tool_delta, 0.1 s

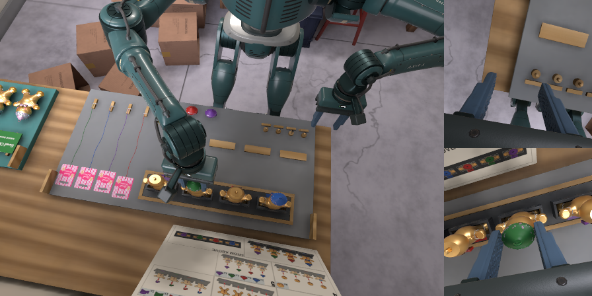R -66 590 126, -1 98 -19, -98 3 20, 41. L 310 635 317, -2 99 -17, -99 1 16, 54. Base. Camera 746, 0 94 35, 100 -1 0

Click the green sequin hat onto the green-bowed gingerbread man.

R500500506500500500490 L500500500
